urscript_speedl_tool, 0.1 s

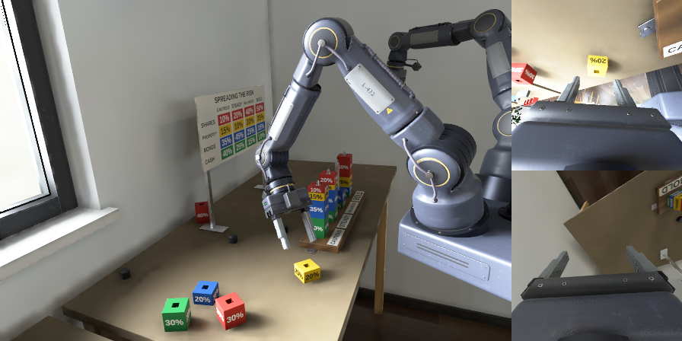R 527 169 1435, -11 99 13, -76 0 -65, 110. L 79 412 765, 23 82 -53, 91 0 40, 63. Base. Camera 493, -2 29 96, 100 6 0

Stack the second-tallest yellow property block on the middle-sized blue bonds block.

speedl(in_tool([0.000, 0.000, 0.000, 0.00, 0.00, 0.00]), a=5) # right
rq_move(0) # right
speedl(in_tool([0.027, -0.001, 0.124, 0.00, 0.00, 0.00]), a=5) # left
rq_move(108) # left
set_base([0.000, 0.000, 0.00])
